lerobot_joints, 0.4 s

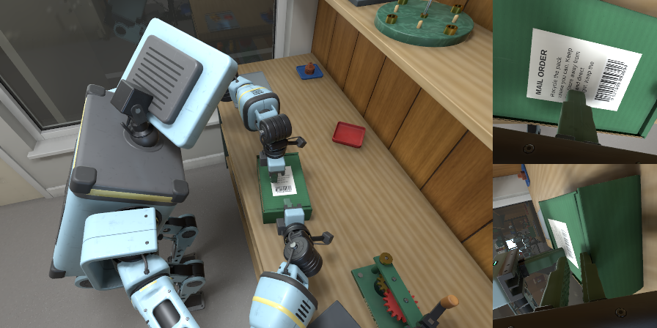R joints 110 71 -80 117 -45 39 -149, 489 -171 93, 18 89 -41, -7 -40 -91, 14. L joints 132 6 -86 87 -81 91 -109, 485 -58 86, -1 -8 -100, -19 -98 8, 0. Torso joints 298. Base. Camera 286 -560 816, 14 62 -77, 97 -26 -4
{"right_j1.pos": 110.3, "right_j2.pos": 70.7, "right_j3.pos": -80.2, "right_j4.pos": 116.9, "right_j5.pos": -44.6, "right_j6.pos": 39.3, "right_j7.pos": -148.8, "right_grip.pos": 13, "left_j1.pos": 131.7, "left_j2.pos": 5.8, "left_j3.pos": -85.8, "left_j4.pos": 86.6, "left_j5.pos": -81.3, "left_j6.pos": 90.9, "left_j7.pos": -109.5, "left_grip.pos": 0, "t1.pos": 298.5, "forward.pos": 0.0, "left.pos": 0.0, "turn_left.pos": 0.0}

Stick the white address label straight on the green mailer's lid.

{"right_j1.pos": 110.1, "right_j2.pos": 70.4, "right_j3.pos": -80.6, "right_j4.pos": 116.3, "right_j5.pos": -44.9, "right_j6.pos": 39.8, "right_j7.pos": -148.9, "right_grip.pos": 15, "left_j1.pos": 131.9, "left_j2.pos": 10.5, "left_j3.pos": -85.4, "left_j4.pos": 86.4, "left_j5.pos": -81.3, "left_j6.pos": 93.3, "left_j7.pos": -113.9, "left_grip.pos": 0, "t1.pos": 298.5, "forward.pos": 0.0, "left.pos": 0.1, "turn_left.pos": 0.0}
